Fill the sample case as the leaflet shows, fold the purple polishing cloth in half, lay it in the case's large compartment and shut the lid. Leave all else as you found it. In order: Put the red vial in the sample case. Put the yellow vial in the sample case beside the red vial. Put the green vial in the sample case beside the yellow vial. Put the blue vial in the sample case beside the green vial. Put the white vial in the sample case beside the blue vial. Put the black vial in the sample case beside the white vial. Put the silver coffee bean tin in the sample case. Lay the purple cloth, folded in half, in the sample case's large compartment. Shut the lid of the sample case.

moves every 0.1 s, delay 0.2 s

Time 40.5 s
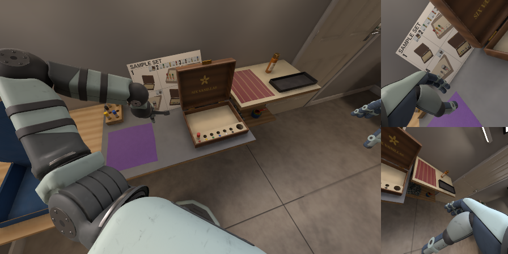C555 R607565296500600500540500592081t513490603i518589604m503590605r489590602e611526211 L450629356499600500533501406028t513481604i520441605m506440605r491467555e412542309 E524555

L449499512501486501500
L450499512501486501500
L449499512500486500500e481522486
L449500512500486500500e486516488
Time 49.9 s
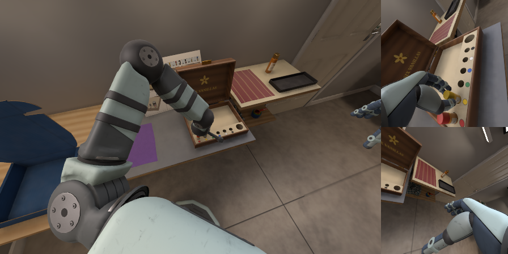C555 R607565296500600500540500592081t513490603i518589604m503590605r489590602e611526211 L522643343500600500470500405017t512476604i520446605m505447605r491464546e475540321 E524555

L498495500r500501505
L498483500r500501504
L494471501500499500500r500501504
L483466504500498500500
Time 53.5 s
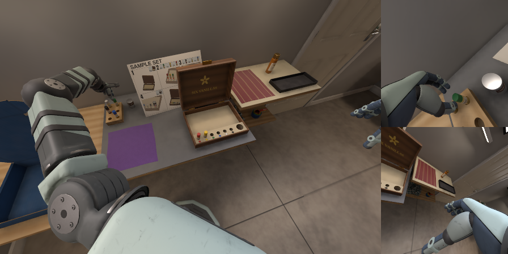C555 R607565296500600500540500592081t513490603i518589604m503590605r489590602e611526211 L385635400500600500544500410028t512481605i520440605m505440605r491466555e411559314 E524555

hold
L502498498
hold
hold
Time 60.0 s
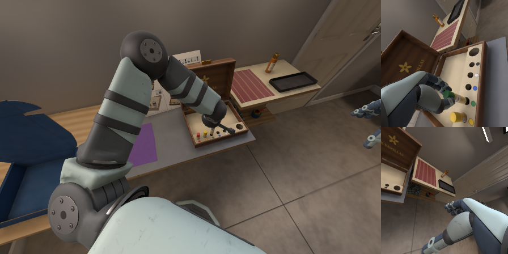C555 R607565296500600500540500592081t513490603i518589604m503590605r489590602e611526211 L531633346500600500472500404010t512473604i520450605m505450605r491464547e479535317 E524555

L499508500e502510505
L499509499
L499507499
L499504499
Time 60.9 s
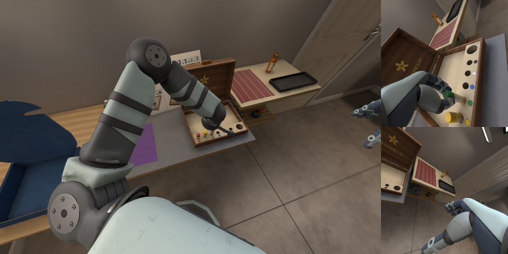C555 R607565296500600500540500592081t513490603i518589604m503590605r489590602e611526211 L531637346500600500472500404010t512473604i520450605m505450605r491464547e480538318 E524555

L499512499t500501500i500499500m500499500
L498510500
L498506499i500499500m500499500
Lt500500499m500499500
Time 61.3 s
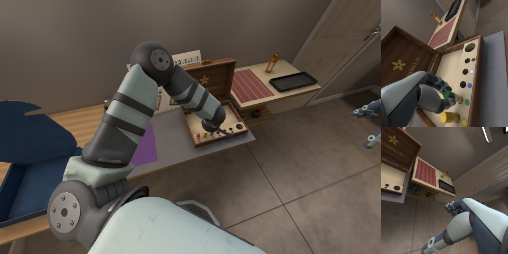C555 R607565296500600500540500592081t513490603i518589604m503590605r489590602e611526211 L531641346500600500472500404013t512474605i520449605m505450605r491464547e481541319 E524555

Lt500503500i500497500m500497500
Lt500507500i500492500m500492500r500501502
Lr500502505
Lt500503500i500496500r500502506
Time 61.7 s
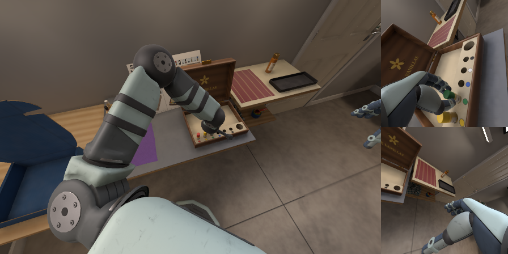C555 R607565296500600500540500592081t513490603i518589604m503590605r489590602e611526211 L531643346500600500472500404016t512476604i520447606m505448605r491464547e482542319 E524555

L498498500
L498487500r500500504
L497475500
L486468502500498500500
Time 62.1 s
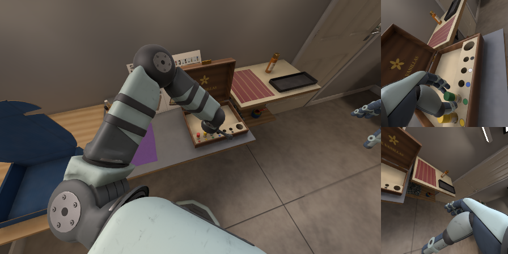C555 R607565296500600500540500592081t513490603i518589604m503590605r489590602e611526211 L531642346500600500472500404028t512481604i520440606m505441605r491466553e482542319 E524555

L473467505500495500500
L459477508499493500500
L449491511499492500500
L445499512500492500500e458499506
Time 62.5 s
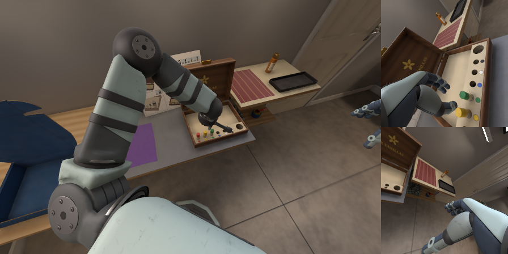C555 R607565296500600500540500592081t513490603i518589604m503590605r489590602e610526211 L525630347500600501475501403028t512481604i520441606m505441605r491466555e474532317 E524555

L445501512500492500500e457502504
L446500512500491500500e456502501
L446499511500491500500
L446499510500492500500
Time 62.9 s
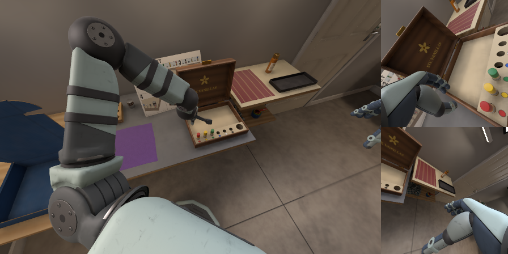C555 R607565296500600500540500592081t513490603i518589604m503590605r489590602e611526211 L503628352500600500487500401028t512481604i520441606m505441605r491466555e455530318 E524555

L446500511500492500500
L446499512501491501500
L446499512501491501500
L446499512500491500500e455513484
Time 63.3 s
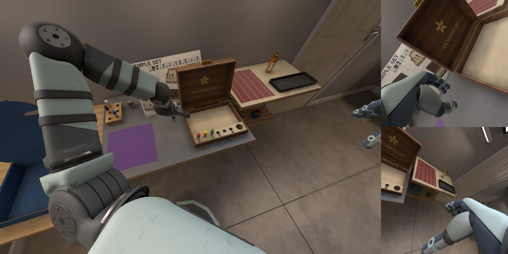C555 R607565296500600500540500592081t513490603i518589604m503590605r489590602e611526211 L480628357501600500500500400028t512481604i520441606m505441605r491466555e435532316 E524555

L446499512500491500500e456516482
L446500511500491501500
L446499511500491501500
L446499511500492500500
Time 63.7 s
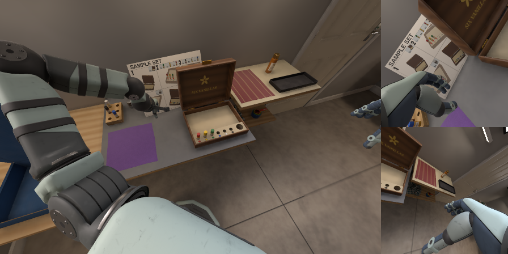C555 R607565296500600500540500592081t513490603i518589604m503590605r489590602e611526211 L456628363501600500513500401028t512481604i520441606m505441605r491466555e415537308 E524555

L447499511500492500500
L447500511500491501500
L447500511500491501500e493498489
L447500511501491500500e504485494
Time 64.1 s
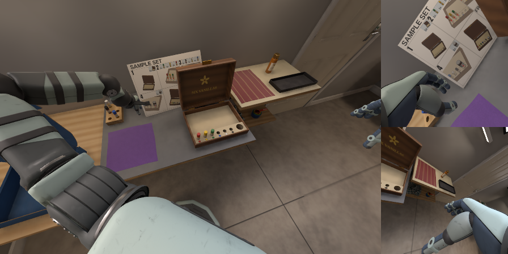C555 R607565296500600500540500592081t513490603i518589604m503590605r489590602e611526211 L432628368501600499526499403028t512481604i520441606m505441605r491466555e402544299 E524555

L447499511501491500500e510481500
L448500510500491501500e513485506
L450503509500492501500e514492512
L465510506500494500500e511500513
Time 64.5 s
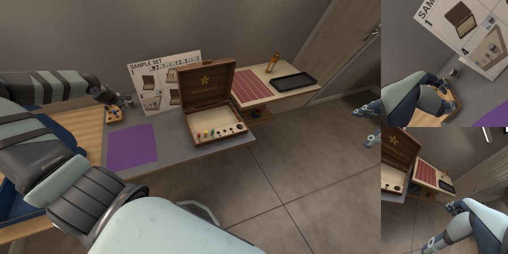C555 R607565296500600500540500592081t513490603i518589604m503590605r489590602e611526211 L409628373501600500538500408028t512481604i520441606m505441605r491466555e401540296 E524555

L482516503e508505514
L494513500e504505509
L499504499
hold
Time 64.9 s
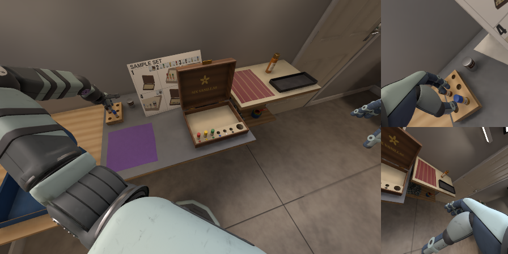C555 R607565296500600500540500592081t513490603i518589604m503590605r489590602e611526211 L393633377500600499546499411028t512481604i520441606m505441605r491466555e406539301 E524555

hold
hold
hold
L501499499
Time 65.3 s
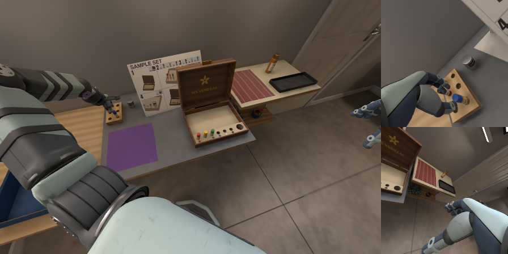C555 R607565296500600500540500592081t513490603i518589604m503590605r489590602e611526211 L393634377500600500546500411028t512481604i520441606m505441605r491466555e406540301 E524555

L502499498
hold
hold
L501504498
L500509498
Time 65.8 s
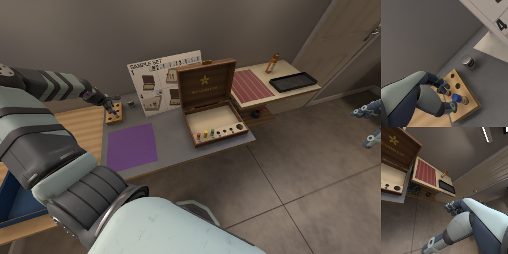C555 R607565296500600500540500592081t513490603i518589604m503590605r489590602e611526211 L393634377500600500546500411028t512481604i520441606m505441605r491466555e406539301 E524555

L500512499
L500511499t501499500i500503500m500502500
L500509498t501495500i500506500m500505500
L500508498i500506500m500505500
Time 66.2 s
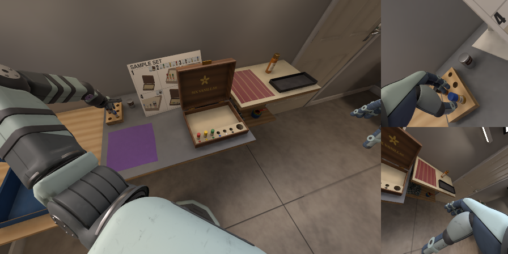C555 R607565296500600500540500592081t513490603i518589604m503590605r489590602e611526211 L393638377500600500546500411028t512481604i520441606m505441605r491466555e406542302 E524555

Lt500496500i500506500m500505500
L501501499t500496500i500506500m500506500
Li500506500m500505500
Lt500496500m500506500
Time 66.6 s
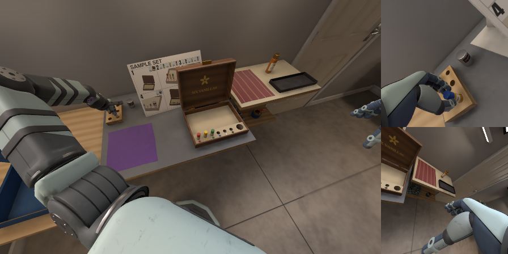C555 R607565296500600500540500592081t513490603i518589604m503590605r489590602e611526211 L393642376500600500546500411015t513476604i520449606m505447606r491466555e406544304 E524555

L500498499t500497499i499503499m500502499
L500494499t501490497i499505498m500504498r500500498
L500489499t501483494i498508496m500506496
L500477498t502483494m499507496r500500497
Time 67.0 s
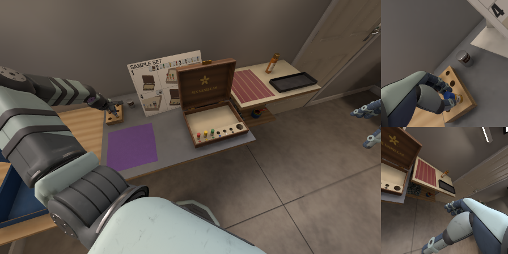C555 R607565296500600500540500592081t513490603i518589604m503590605r489590602e611526211 L393641377500600500546500411013t513476605i520451606m505450606r491466555e405544304 E524555

L502467498t501483494i498509497m499508496e515473496
L510459497r500500498e528463498
L520458495500502500500t501484495r500500498e534460497
L535470492500505500500r500500498e535466499
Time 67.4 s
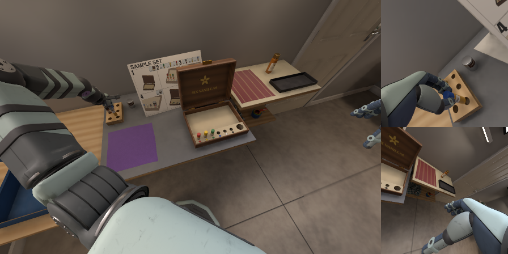C555 R607565296501600500540500592081t513490603i518589604m503590605r489590602e612526211 L394630376500600500546500411010t513473604i520451605m505450605r491466552e409537302 E524555

L546486489500507500500e534475502
L551497488500508500500r500499498
L552499489500508500500
L552499489500507500500
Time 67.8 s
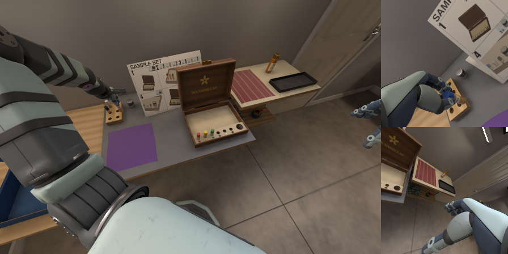C555 R607565296500600500540500591081t513490603i518589604m503590605r489590602e611526211 L410620373500600500539500408010t513473604i520451606m505450605r491466550e423522301 E524555

L552499488500507500500r500499498
L552499488500508499500
L552499489500508499500
L552499489500508500500
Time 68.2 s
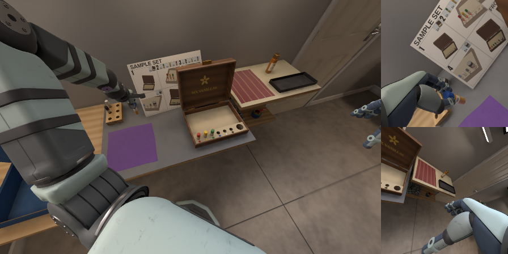C555 R607565296500600500540500592081t513490603i518589604m503590605r489590602e611526211 L433620369500600500528500404010t513473604i520451606m505450605r491464548e433517301 E524555

L552499489500508500500
L552499489500508499500
L552500489500507500500
L551499489500507500500
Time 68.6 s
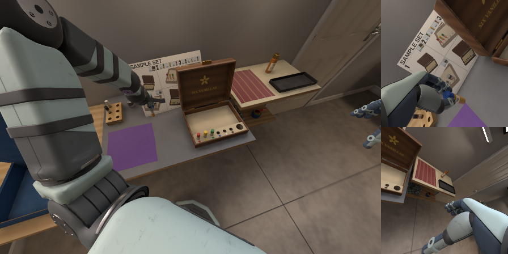C555 R607565296500600500540500591081t513490603i518589604m503590605r489590602e611526211 L457620364500600500516500401010t513473604i520451606m505450605r491464547e445514302 E524555

L551499489500508500500e529501501
L551499490500508499500e524503501
L551500490500507499500e527504500
L551499489500507500500
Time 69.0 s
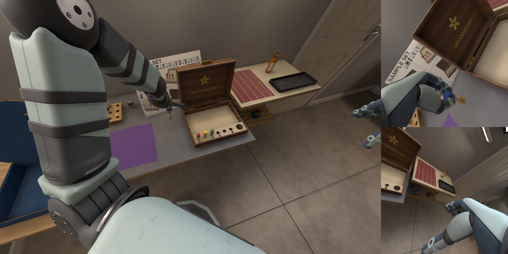C555 R607565296500600500540500592081t513490603i518589604m503590605r489590602e611526211 L479620360500600500505500400010t513473604i520451606m505450605r491464547e459514303 E524555

L552499489500508500500
L552499490500508500500
L551500490500508499500
L551500490500508499500
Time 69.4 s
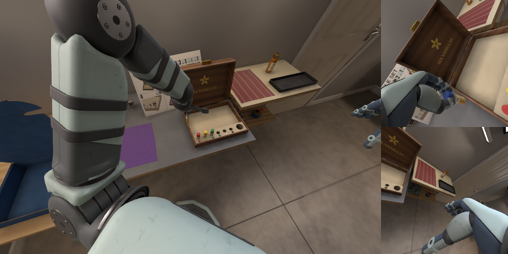C555 R607565296500600500540500591081t513490603i518589604m503590605r489590602e611526211 L503620356500600500493500400010t513473604i520451606m505450605r491464547e472515301 E524555

L550500490500507500500
L550501490500507500500
L548504490500507499500
L537514492500506499500e519520508
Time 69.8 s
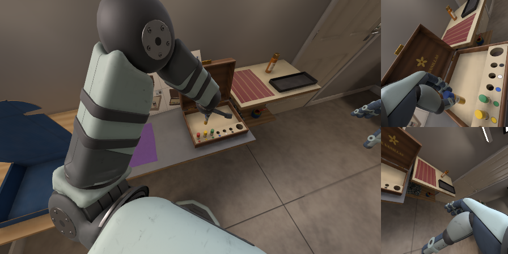C555 R607565296500600500540500591081t513490603i518589604m503590605r489590602e611526211 L526620352500600500482500402010t513473604i520451606m505450605r491464547e485518298 E524555

L523523494500504500500e514524515
L510526498e511522514
L502523499501501499500e507519513
L499513499e502512509
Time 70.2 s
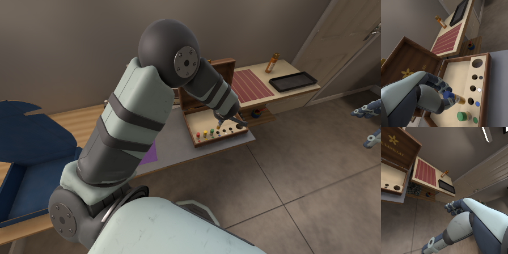C555 R607565296500600500540500592081t513490603i518589604m503590605r489590602e610526211 L540628349499600500475499403010t513473604i520451606m505450605r491464547e494526300 E524555

hold
hold
hold
hold
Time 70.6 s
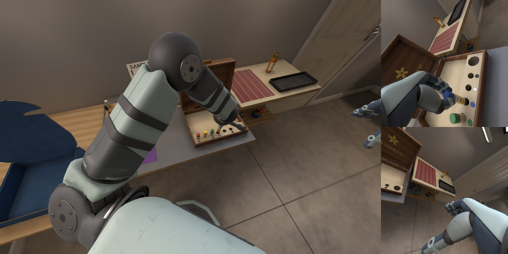C555 R607565296500600500540500592081t513490603i518589604m503590605r489590602e610526211 L541633348500600500474500403010t513473604i520451606m505450605r491464547e496531303 E524555

L498500500
L499502499
L501506498499500500500
L501509498t501484494i498510496m500507497
L500509498e501509507
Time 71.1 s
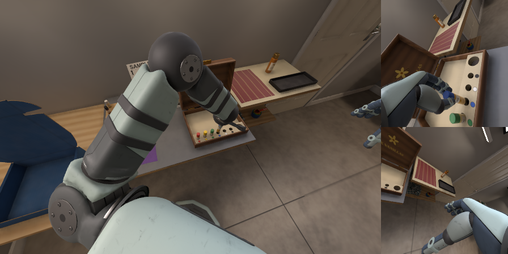C555 R607565296500600500540500592081t513490603i518589604m503590605r489590602e610526211 L541633348500600500474500403010t513473604i520451606m505450605r491464547e496531303 E524555

L499506499e499507507
hold
hold
hold
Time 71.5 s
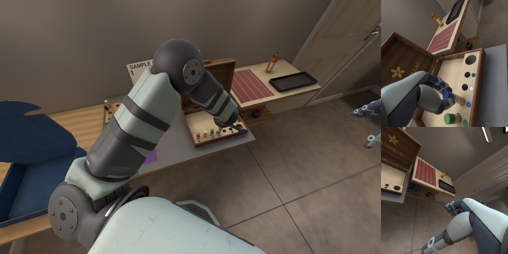C555 R607565296500600500540500592081t513490603i518589604m503590605r489590602e610526211 L542636348500600500475500403010t512473604i520452605m505450605r491464547e496534306 E524555

hold
L498499499
L497497500
L497499500
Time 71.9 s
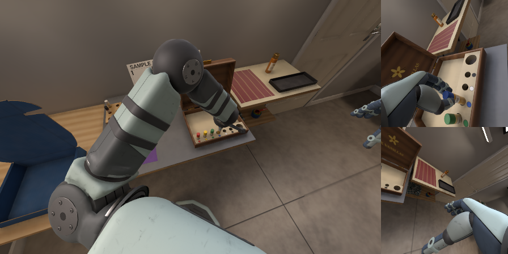C555 R607565296500600500540500592081t513490603i518589604m503590605r489590602e611526211 L542636348500600500475500403010t512473604i520452605m505450605r491464547e496534306 E524555

L498502500
L498502500
hold
hold
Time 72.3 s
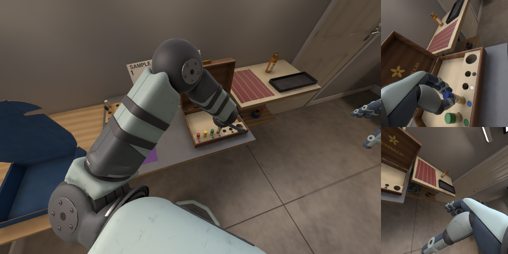C555 R607565296500600500540500592081t513490603i518589604m503590605r489590602e611526211 L541637348500600499474499403010t512473604i520452605m505450605r491464547e496534306 E524555

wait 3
L497500499
hold
hold
L498499500
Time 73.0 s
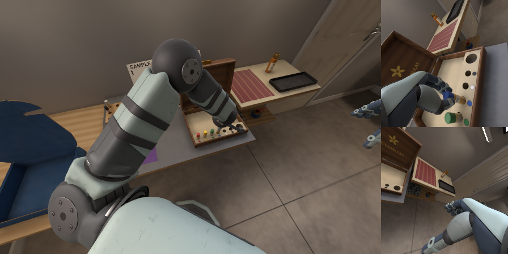C555 R607565296500600500540500592081t513490603i518589604m503590605r489590602e610526211 L541637349500600500474500403010t512473604i520452605m505450605r491464547e496534306 E524555

hold
Lt502487496i498508497m500506498
L499504499t501495499i499503499m500502499
L499510499t500501500i500499500m500500499
L498512499m500499500
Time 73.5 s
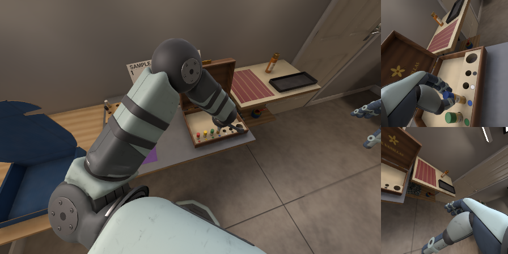C555 R607565296500600500540500592081t513490603i518589604m503590605r489590602e610526211 L540637349500600500474500403010t512474604i520451605m505450605r491464547e496534306 E524555

L498511500m500499500
L499507499t500500499i500499500m500499500
L499502499t500502500i500497500m500497500
Lt500507500i500492500m500493500r500501502
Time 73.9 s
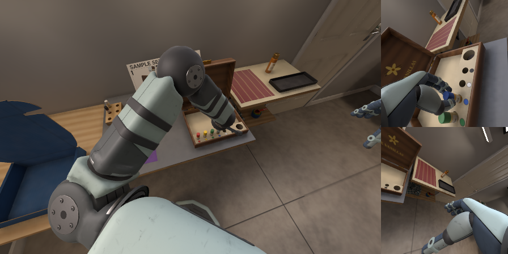C555 R607565296500600500540500592081t513490603i518589604m503590605r489590602e610526211 L540642349500600499474499403014t512475604i520450606m505448605r491464547e497537307 E524555

Li500491500m500493500r500501504
Lt501504501r500502505
L498494500i500497500r500501505
L499483500m501499500r500501504
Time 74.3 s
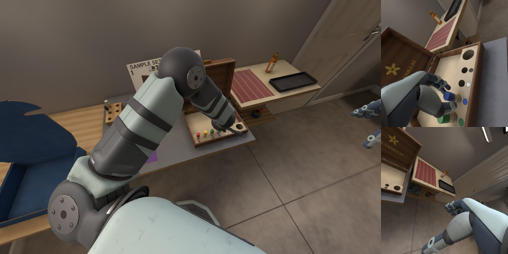C555 R607565296500600500540500592081t513490603i518589604m503590605r489590602e610526211 L540642349500600500474500403027t512481604i520442606m505442605r491465550e497538308 E524555

L494472500500499499500t500499500
L481466502500498499500r500500502
L468470505500496500500
L456484508500495500500
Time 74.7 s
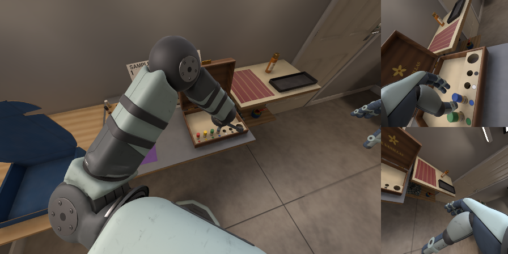C555 R607565296500600500540500592081t513490603i518589604m503590605r489590602e610526211 L538634349501600500475500403029t513481605i520440606m505440605r491467555e494533306 E524555

L448495510500494500500
L446500511500494500500
L446500510500494500500
L446499510500494500500
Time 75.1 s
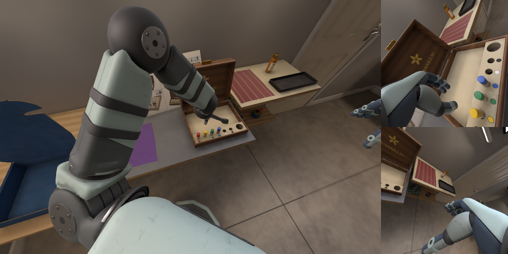C555 R607565296500600500540500592081t513490603i518589604m503590605r489590602e611526211 L517628353501600500484500401028t513481605i520440606m506440605r491466555e479523308 E524555

L447499509500493500500
L447499510500493501500
L447500510500494501500
L447500511500494500500
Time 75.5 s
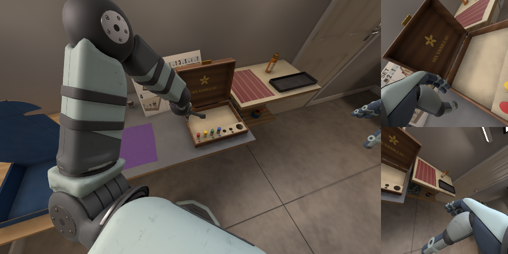C555 R607565296500600500540500592081t513490603i518589604m503590605r489590602e611526211 L496628357501600500493500400028t513481605i520440606m506440605r491466555e467521310 E524555

L447500512500493500500
L447499513500493500500e460504500
L448499513500494500500e460505498
L448500513500494500500e465506496
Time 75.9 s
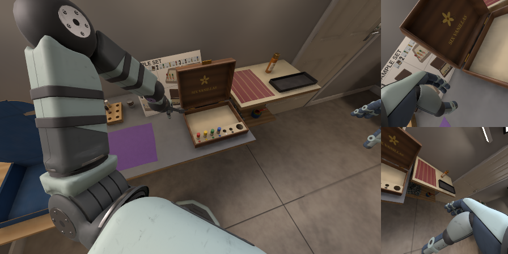C555 R607565296500600500540500592081t513490603i518589604m503590605r489590602e611526211 L473628363501600500503500400028t513481605i520440606m506440605r491466555e451521310 E524555

L448500514500494500500e469507495
L449499515500493501500e471508495
L449499516500493501500e474508496
L449500516500494500500
